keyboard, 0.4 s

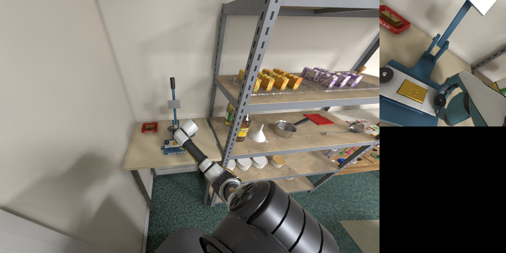R -13 600 601, 0 100 0, 1 0 100, 21, tips 15 29 124, 24 66 125, 6 64 124, -9 40 57, -21 40 52. Base. Head -44 38. Camera 658, 0 63 78, 100 -1 0

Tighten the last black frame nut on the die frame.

> a1 e46 x15 ring -1 1 0 little 0 1 -1
